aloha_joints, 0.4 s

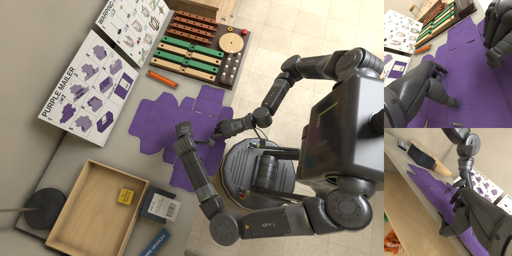R joints 21 31 -70 119 -23 -51 60, 364 18 19, 40 24 -88, 76 45 47, 29, tips 17 16 107, 16 77 107, 6 43 74, -10 41 66, -22 39 59. L joints 58 28 -73 79 78 -50 -28, 505 43 16, 1 0 -100, -35 94 0, 60, tips 15 5 125, 14 -94 127, 6 -45 63, -10 -42 56, -22 -42 51. Torso joints 323. Base. Camera 400 316 999, 9 -30 -95, -95 -30 0
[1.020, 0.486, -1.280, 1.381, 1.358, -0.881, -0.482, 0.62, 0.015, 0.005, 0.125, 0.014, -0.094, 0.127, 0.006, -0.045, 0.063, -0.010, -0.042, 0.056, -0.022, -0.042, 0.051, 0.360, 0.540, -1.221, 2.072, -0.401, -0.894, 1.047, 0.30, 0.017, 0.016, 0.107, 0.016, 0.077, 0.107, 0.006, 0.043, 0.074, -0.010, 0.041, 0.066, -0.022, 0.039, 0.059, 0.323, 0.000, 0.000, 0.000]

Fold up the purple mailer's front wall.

[0.999, 0.486, -1.283, 1.366, 1.365, -0.864, -0.507, 0.46, 0.015, -0.001, 0.126, 0.015, -0.094, 0.127, 0.006, -0.045, 0.064, -0.010, -0.043, 0.057, -0.021, -0.042, 0.052, 0.602, 0.508, -1.205, 2.074, 0.030, -1.093, 0.895, 0.28, 0.015, 0.018, 0.105, 0.016, 0.077, 0.107, 0.006, 0.043, 0.075, -0.010, 0.041, 0.066, -0.021, 0.039, 0.059, 0.322, 0.000, 0.000, 0.000]
